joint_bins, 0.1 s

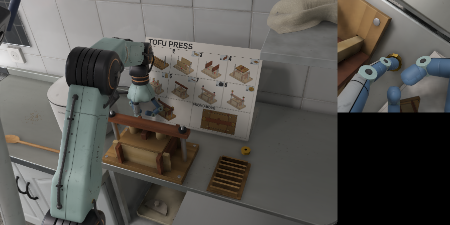R joints -28 21 87 -4 74 12, 408 217 30, -21 -8 -97, 93 28 -22, 9, tips 0 0 147, 17 10 108, -16 10 109. Torso joints 123. Base. Camera -167 -479 774, 56 54 -63, 64 -76 -9

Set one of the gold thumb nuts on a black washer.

128 128 128 128 128 128 17 128 128 128 128 128 128 128 128 128 128 128 128 128
